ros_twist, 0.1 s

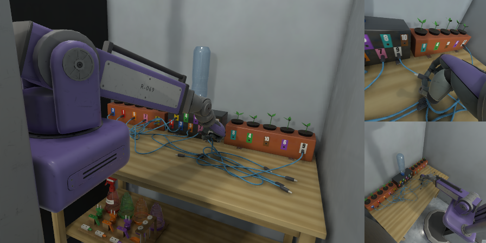R 647 -164 65, 29 31 -91, 68 -73 -3, 0, tips 18 37 105, 19 57 103, 7 32 70, -8 28 65, -17 31 56. Base. Camera -304 -407 444, 89 35 -30, 38 -92 5

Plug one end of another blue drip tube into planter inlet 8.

twist: {linear: {x: 0.047, y: -0.072, z: -0.014}, angular: {x: -0.02, y: 0.09, z: -0.85}}
gripper: {position: 0.000}
thumb: {thumb_x: 0.000, thumb_y: 0.000, thumb_z: 0.000}
index: {index_x: 0.000, index_y: 0.000, index_z: 0.000}
middle: {middle_x: 0.000, middle_y: 0.000, middle_z: 0.000}
ring: {ring_x: 0.000, ring_y: 0.000, ring_z: 0.000}
little: {little_x: 0.000, little_y: 0.000, little_z: 0.000}
cmd_vel: {linear: {x: 0.000, y: 0.000}, angular: {z: 0.00}}
